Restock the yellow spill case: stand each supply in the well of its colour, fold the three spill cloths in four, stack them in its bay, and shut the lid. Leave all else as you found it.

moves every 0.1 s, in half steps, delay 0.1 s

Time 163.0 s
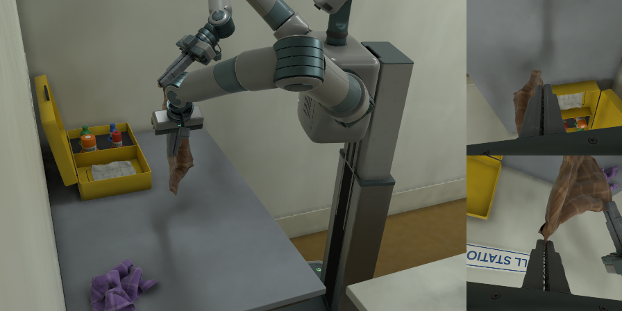C530 R449647611434556450561500420003e493572723 L461683571484591539407500462002e536587500

R479552518518504479500 L504476478471500488500e476486528
R476564520520494473500 L503476480471500488500e474490526
R474572520522488472500 L504476478471500488500e472492526
R474574520522486470500 L506476478471500488500e470494526
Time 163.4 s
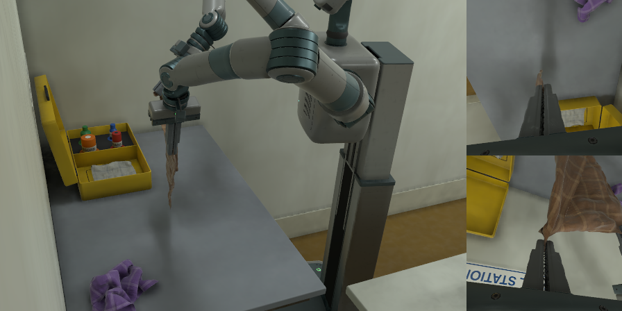C530 R445656613440568458558501419003e493570717 L461679567491597523407500462002e533584504

R476574520522486470500 L506476476471500488500e468498526
R476570520520486471500 L506478476471500490500e468500526
R481560519518488477500 L505480482475500490500e470502522
R485546517515492483500 L503484486480500493500e475504518
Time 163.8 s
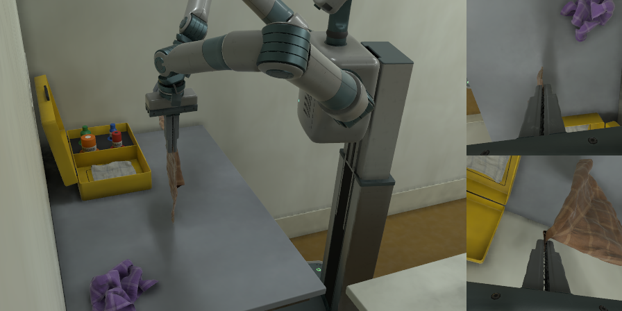C530 R441669616457582463565500424003e490572715 L462676563497600507407500462002e529583508

R491528515511494491500 L505490490486500495500e481504513
hold
hold
R504498504502500500500
